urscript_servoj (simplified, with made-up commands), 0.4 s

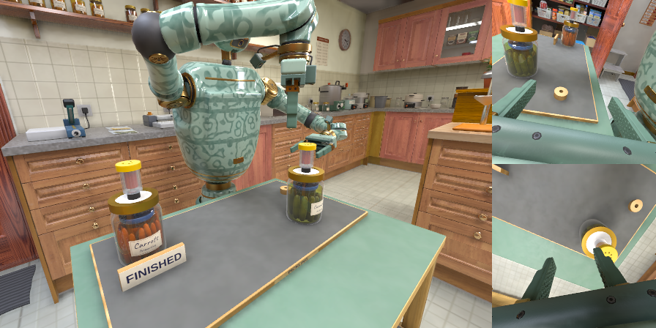R joints 122 33 -98 84 -113 117 -22, 559 -187 282, 0 0 -100, -56 83 -1, 58. L joints 44 56 -50 110 149 -63 116, 414 110 136, -11 -96 -25, -99 11 0, 110. Torso joints 248. Base. Camera 859 -615 331, -70 66 -28, 69 72 -2
right: servoj([2.1313, 0.5821, -1.7133, 1.4727, -1.9690, 2.0343, -0.3900])
right: rq_move(121)
left: servoj([0.7637, 0.9840, -0.8766, 1.9216, 2.6079, -1.1061, 2.0208])
left: rq_move(1)
set_torso([0.248])
set_base([0.000, 0.000, 0.0000])

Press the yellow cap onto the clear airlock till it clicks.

halt
